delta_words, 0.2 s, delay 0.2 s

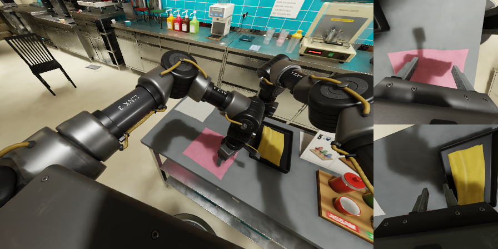R 364 496 473, 9 100 4, 81 -5 -58, 37. L 183 554 279, 0 100 0, -81 0 -58, 84. Base. Head 20 49. Camera 594, 0 75 66, 100 0 0

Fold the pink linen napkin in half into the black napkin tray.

R left 52 down 4 near 14 tipnear 2 cw 3 tipleft 5 open 3 L left 23 up 4 near 1 cw 16 close 10 B500500500
